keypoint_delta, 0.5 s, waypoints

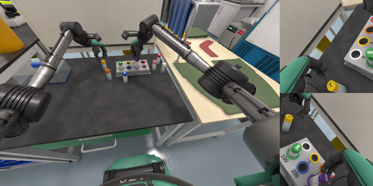R -14 321 532, 4 100 -2, -47 3 88, 17, tips 15 31 125, 23 62 125, 6 64 125, -10 43 56, -22 42 51. L -237 340 549, 0 100 0, -29 0 -96, 37, tips 15 -21 124, 24 -73 125, 7 -73 125, -10 -40 67, -21 -39 60. Base. Head -8 42. Camera 1249, 2 78 62, 100 -2 0

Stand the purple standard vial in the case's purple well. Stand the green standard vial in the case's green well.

R500514499493500513506499487t502514495i499494498m501494498r500499500l500500500 L500513500498499496501499504t500500500i500500500m500500500r500500499l501500500
